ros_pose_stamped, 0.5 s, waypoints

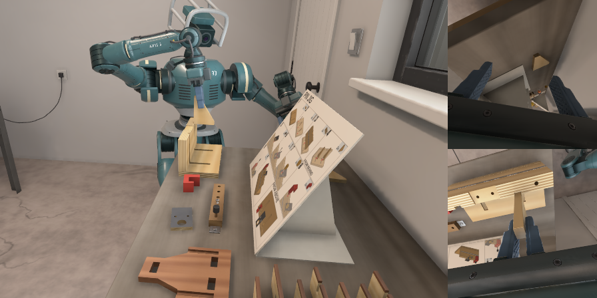R 437 -52 1024, 5 16 -99, -95 30 0, 11. L 464 303 939, 70 2 -71, 54 65 54, 88. Base. Camera 1361 -238 1240, -89 26 -37, 27 96 5
right_pose: {position: {x: 0.4372, y: -0.0524, z: 1.0241}, orientation: {x: -0.589, y: 0.804, z: 0.051, w: 0.068}}
right_gripper: {position: 0.0112}
left_pose: {position: {x: 0.4638, y: 0.3027, z: 0.9391}, orientation: {x: 0.386, y: 0.842, z: 0.166, w: 0.339}}
left_gripper: {position: 0.0884}
base: {forward: 0.0000, left: 0.0000, turn_left: 0.000}

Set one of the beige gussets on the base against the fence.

right_pose: {position: {x: 0.4373, y: -0.0521, z: 0.9831}, orientation: {x: -0.589, y: 0.804, z: 0.050, w: 0.068}}
right_gripper: {position: 0.0004}
base: {forward: 0.0001, left: 0.0001, turn_left: 0.000}
